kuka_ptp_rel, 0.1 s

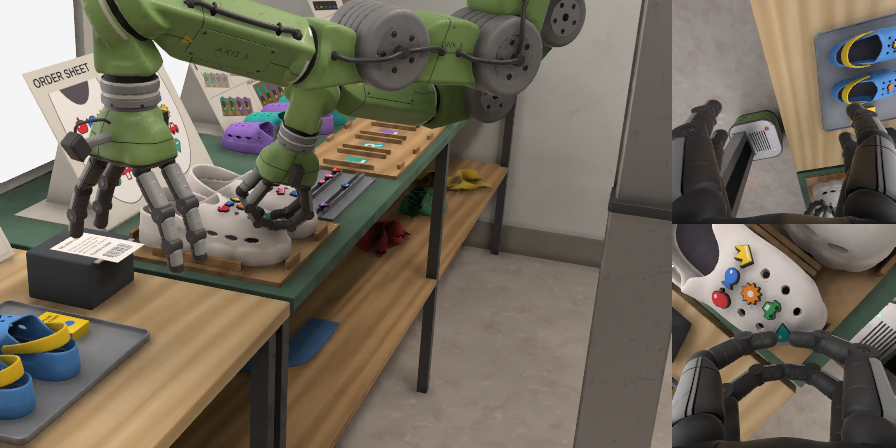R joints -49 5 29 68 126 115 -28, 448 128 73, 30 -6 -95, -77 -61 -20, 9, tips 19 -13 131, 18 12 132, -18 6 128, -18 -6 128. L joints 50 15 69 23 128 138 -117, 414 594 227, 0 -1 -100, 97 -26 0, 126, tips 18 74 147, 18 -74 147, -18 -74 147, -18 74 147. Torso joints 788. Base. Camera -87 1448 626, 28 -89 -36, -95 -32 4

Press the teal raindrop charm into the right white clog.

R: PTP_REL {A1 0.10, A2 0.04, A3 -0.61, A4 -0.12, A5 0.56, A6 -1.01, A7 0.63}
R: GRIP(0.0)
